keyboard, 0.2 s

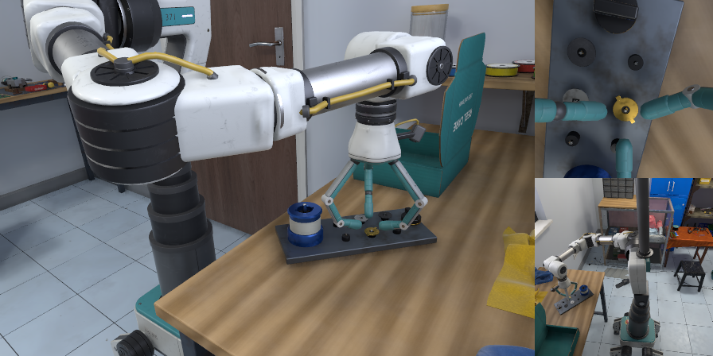R 153 363 572, -1 100 0, -18 0 -98, 33, tips 0 -23 167, 20 11 167, -20 12 167. Camera 379, -2 39 92, 100 6 0

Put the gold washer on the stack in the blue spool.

> d1 f2
